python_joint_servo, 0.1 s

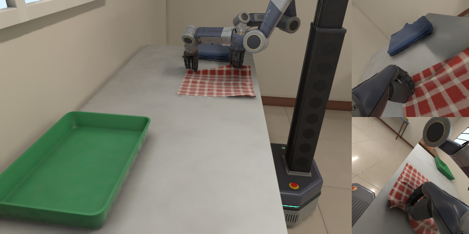R joints -39 -16 11 109 38 -73 -62, 256 1 54, 0 7 -100, 7 100 6, 0, tips 16 42 122, 20 57 125, 4 57 125, -13 51 122, -27 53 109. L joints -1 29 -21 58 47 -75 -72, 479 -1 19, -5 -2 -100, -9 100 -1, 0, tips 16 -45 121, 21 -58 125, 4 -58 124, -13 -54 122, -28 -56 109. Torso joints 660. Base. Camera 341 1494 531, 14 -87 -47, -99 -16 0
right.servo_j([-0.673, -0.273, 0.187, 1.898, 0.669, -1.266, -1.088])
right.gripper.move(0.000)
right.move_thumb(0.016, 0.042, 0.122)
right.move_index(0.020, 0.057, 0.125)
right.move_middle(0.004, 0.057, 0.125)
right.move_ring(-0.013, 0.051, 0.122)
right.move_little(-0.027, 0.053, 0.109)
left.servo_j([-0.016, 0.505, -0.359, 1.015, 0.812, -1.302, -1.255])
left.gripper.move(0.000)
left.move_thumb(0.016, -0.045, 0.121)
left.move_index(0.021, -0.058, 0.125)
left.move_middle(0.004, -0.058, 0.124)
left.move_ring(-0.013, -0.054, 0.122)
left.move_little(-0.028, -0.056, 0.109)
torso.move(0.660)
base.move(0.000, 0.000, 0.000)

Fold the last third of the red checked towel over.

right.servo_j([-0.673, -0.274, 0.186, 1.899, 0.669, -1.265, -1.087])
right.move_thumb(0.017, 0.059, 0.115)
right.move_index(0.020, 0.043, 0.120)
right.move_middle(0.005, 0.051, 0.123)
right.move_ring(-0.013, 0.051, 0.121)
right.move_little(-0.027, 0.052, 0.109)
left.servo_j([-0.004, 0.502, -0.358, 1.071, 0.804, -1.346, -1.227])
left.move_thumb(0.017, -0.058, 0.115)
left.move_index(0.021, -0.047, 0.121)
left.move_middle(0.004, -0.053, 0.123)
